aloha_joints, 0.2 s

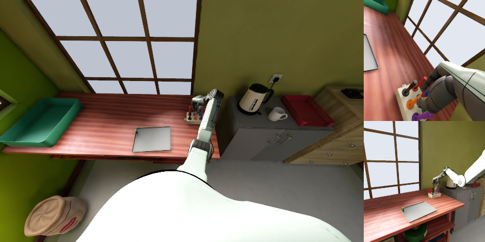R joints 38 40 69 31 -85 -49, 692 -328 951, 3 4 -100, 96 26 4, 12, tips 20 34 149, 20 79 150, 8 52 89, -13 48 79. Torso joints 676. Camera 102 -24 1650, 59 -19 -79, -30 -95 0
[0.666, 0.695, 1.198, 0.549, -1.476, -0.860, 0.11, 0.020, 0.034, 0.149, 0.020, 0.079, 0.150, 0.008, 0.052, 0.089, -0.013, 0.048, 0.079, 0.676]

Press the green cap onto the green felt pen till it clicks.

[0.611, 0.659, 1.350, 0.518, -1.548, -0.750, 0.11, 0.020, 0.034, 0.149, 0.020, 0.079, 0.150, 0.008, 0.052, 0.089, -0.013, 0.048, 0.080, 0.676]
